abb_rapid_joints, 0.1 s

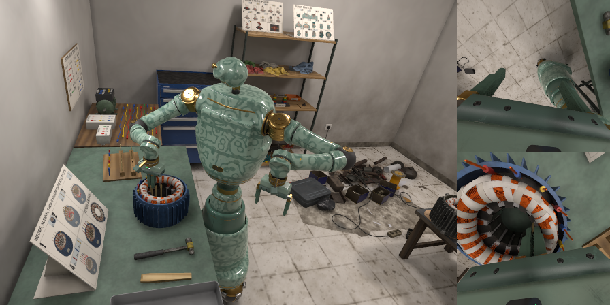R joints 55 40 -59 112 110 -130 94, 419 -192 940, -1 -1 -100, 23 -97 0, 4. L joints 69 82 -62 130 126 -114 84, 338 358 1040, 0 0 -100, 0 -100 0, 110. Torso joints 371. Base. Camera 1245 585 1772, -78 -38 -49, -49 86 11
T_ROB_R: MoveAbsJ [55.2,40.3,-59.0,112.0,110.0,-129.6,93.6], vmax, fine, tool0;
T_ROB_R: g_MoveTo 3.6;
T_ROB_L: MoveAbsJ [68.5,82.4,-62.0,129.8,126.2,-114.0,84.2], vmax, fine, tool0;
T_ROB_L: g_MoveTo 110.0;
Set_torso [371.4];
Set_base [0.0,0.0,0.0];

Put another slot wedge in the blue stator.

T_ROB_R: MoveAbsJ [52.4,39.6,-58.2,111.0,106.1,-128.1,91.2], vmax, fine, tool0;
T_ROB_R: g_MoveTo 0.0;
T_ROB_L: MoveAbsJ [68.7,82.4,-61.9,129.8,126.4,-114.2,84.3], vmax, fine, tool0;
Set_torso [370.3];
